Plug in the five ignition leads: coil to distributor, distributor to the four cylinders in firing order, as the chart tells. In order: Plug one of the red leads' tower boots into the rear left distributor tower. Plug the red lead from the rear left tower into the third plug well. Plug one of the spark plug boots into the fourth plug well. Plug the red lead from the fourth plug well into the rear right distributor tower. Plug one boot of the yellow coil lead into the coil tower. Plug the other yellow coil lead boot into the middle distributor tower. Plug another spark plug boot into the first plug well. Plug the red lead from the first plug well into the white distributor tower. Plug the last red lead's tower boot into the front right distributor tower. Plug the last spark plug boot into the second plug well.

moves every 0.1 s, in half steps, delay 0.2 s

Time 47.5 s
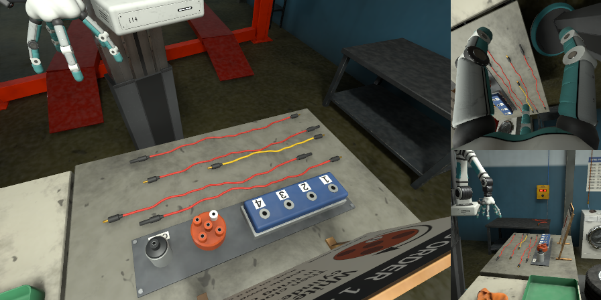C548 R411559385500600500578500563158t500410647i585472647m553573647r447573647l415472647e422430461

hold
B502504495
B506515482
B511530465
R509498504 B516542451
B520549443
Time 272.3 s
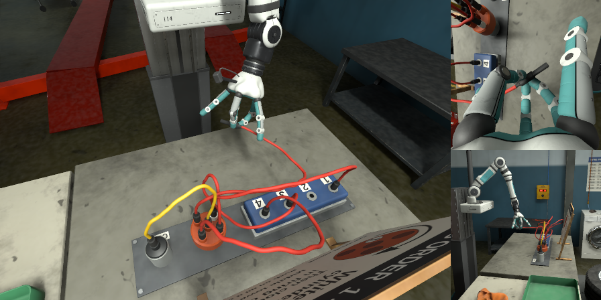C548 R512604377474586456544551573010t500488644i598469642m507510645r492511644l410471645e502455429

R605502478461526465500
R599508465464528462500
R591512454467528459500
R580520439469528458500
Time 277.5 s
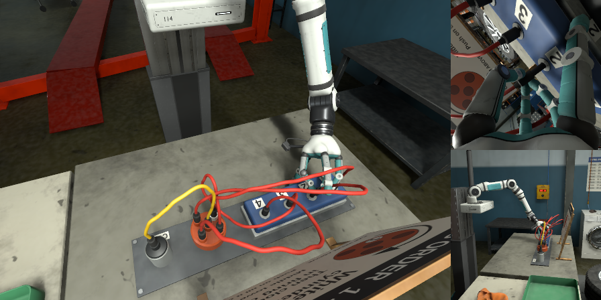C548 R567624334492557418599514500015t500485646i599467640m505514646r490513645l411471645e527503419

hold
hold
hold
hold
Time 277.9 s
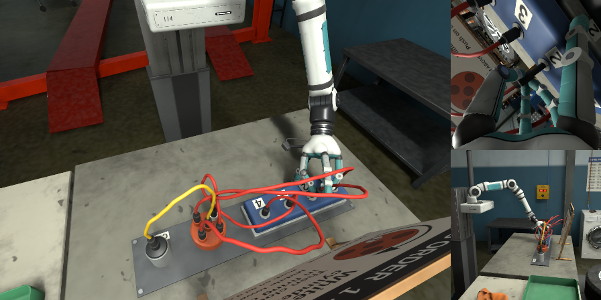C548 R567624334492557418599514500015t500485646i599467641m505514646r490513645l411471645e527503419

hold
R494504509505494504500
R493508512509490506500
R491512513514490503500
R492510510515492498500t500509495m499491496r504495497
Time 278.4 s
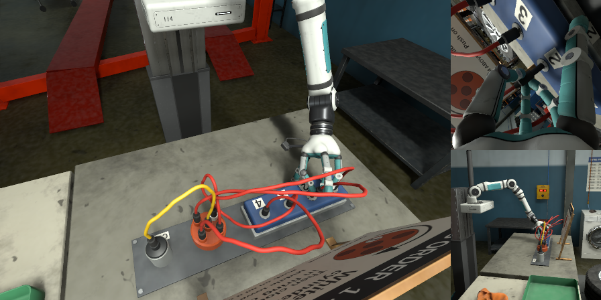C548 R566625335493559420599517504013t500486646i598468641m505513646r491512645l411471645e526502419

R491508508510496496500
hold
hold
R496504505503500501500
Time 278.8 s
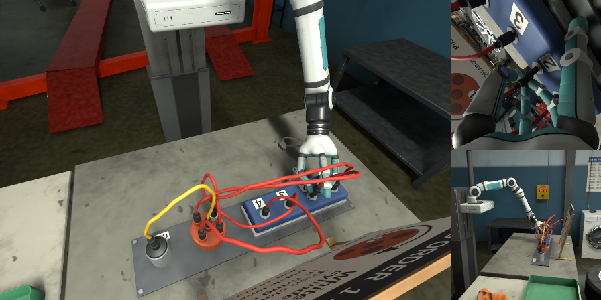C548 R566627336497564423599515509014t500485646i598468642m504514646r490512645l411471645e525500418

hold
hold
R496510505500500500500t500513493i503499498m499489495r507493496l499499500
R496516505499500498500t500520487m494483490r511487491l498499499
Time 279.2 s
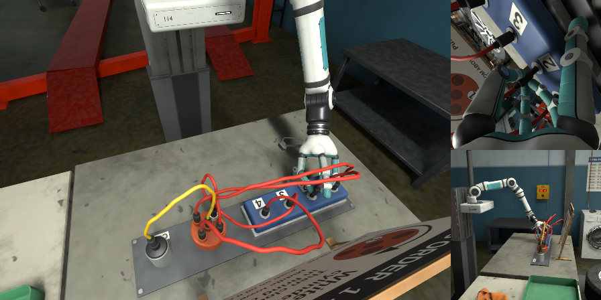C548 R566627336497565424598515509014t500485646i598468642m504514646r490513645l411471645e525499418

R494518506t500524483m492480486r513484488
R493516504i501500499l501500500
R494520502
R494524502t500523484r513484488
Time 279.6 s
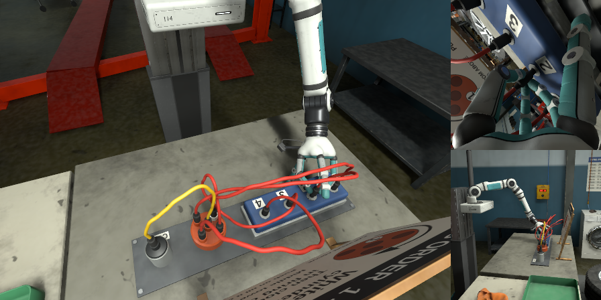C548 R566629337498564423599514509013t500486645i600468640m503514645r490512645l409471644e525501418

R495530503i497501502m493480487
R495528503i496501503
hold
R494516502i499500500
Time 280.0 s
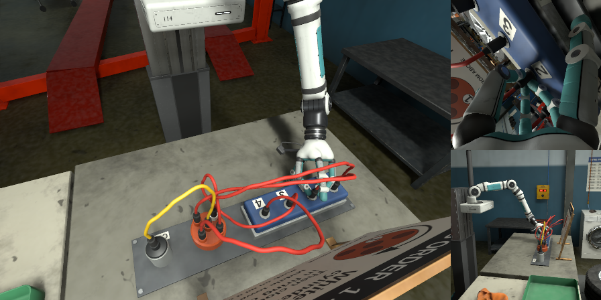C548 R566632337498564423599514509013t500486645i599468641m503513645r490512645l411471645e526504417

Ri502499498
hold
hold
R497506502t500512493i503499498m496490494r507492494
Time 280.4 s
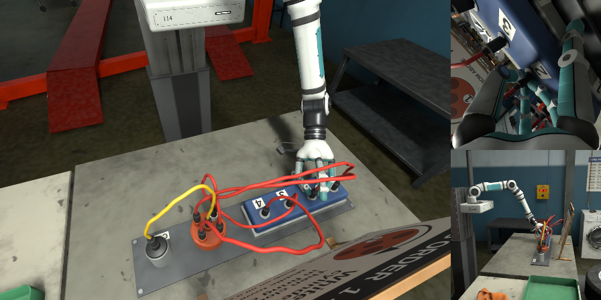C548 R566632337498563423599514509013t500486645i595469643m502514645r490512645l411471645e526505417

R497498502t500501500i501500500m500499500r500499500
R498498501t500499500m500501500r499500500
Rm501501500
Rt500500499r500500499
R497496502t500499500i501500499m502501500r500501500l498500499
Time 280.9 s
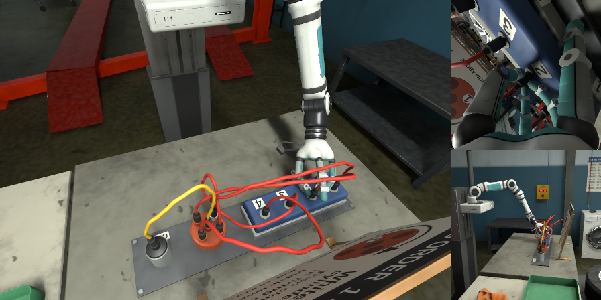C548 R566631337498564423599514509017t500484646i595469643m503515645r488513645l411471645e526504417

R497492518t500495500i504499497m505504500r497505500l494498497
R499484539502500499500t500493500i511496492m509505500r496507501l486495492
R504474562509500504500t500494501i512496491m508504501r497506501l484495490
R509466577519500507500t500497501i511496491m505502501r499503501l486495490
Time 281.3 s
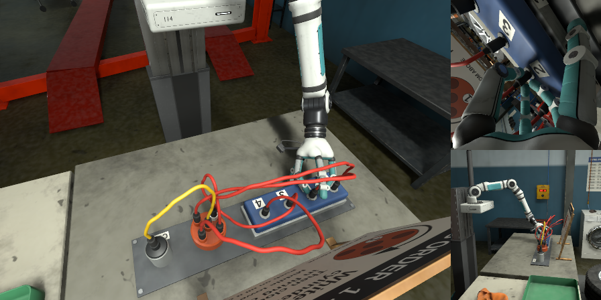C548 R566631339498565424599514509023t500481646i597469642m506517645r487516645l407470643e526503418

R515464583528502503500i508497493r501500501l491497493
R517464582536504501500i506498495m501500500l494498495
R515464583539502499500l496499497
R511468583541502493500m501500501
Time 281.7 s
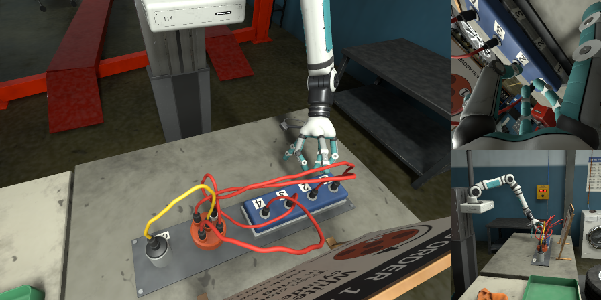C548 R568624356495576435598515510032t500476647i610464631m513520646r485520647l390464632e527491425

R499476581538502492500
R487484577532500494500
R483492563521498496500
R483496544513498499500
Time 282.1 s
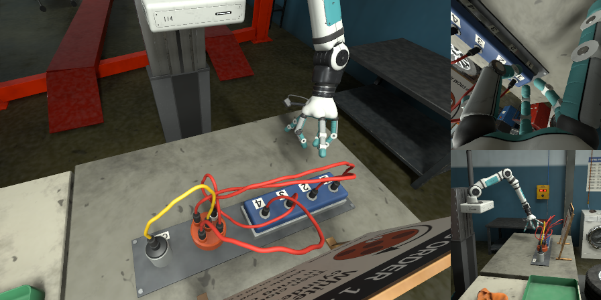C548 R569619376498592460599508513032t500476647i613463629m514520647r486519647l387463629e523476431

R487498525
R494500509504500500500
hold
hold
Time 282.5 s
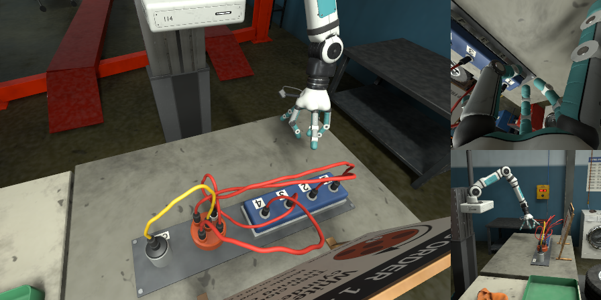C548 R567618383499594465599506514032t500476647i613463629m514520647r486519647l387463629e522473432

hold
hold
hold
hold
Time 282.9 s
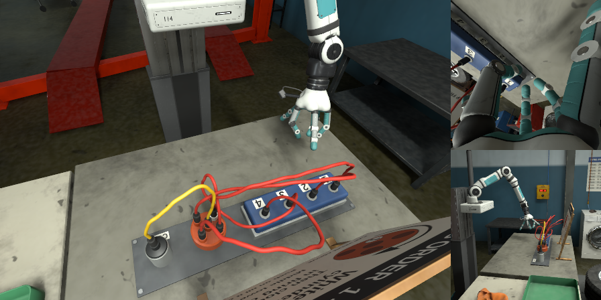C548 R567619383499594466599506514032t500476647i613463629m514520647r486519647l387463629e522473432

hold
hold
hold
hold
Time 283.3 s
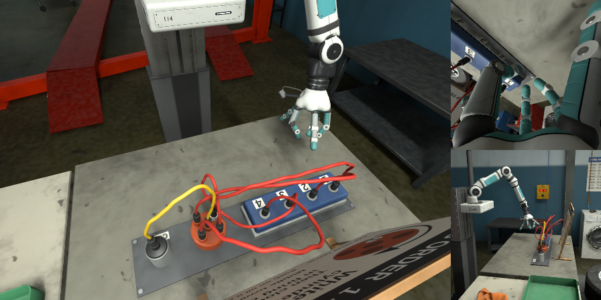C548 R567619383499594466599506514032t500476647i613463629m514520647r486519647l387463629e522473432

hold
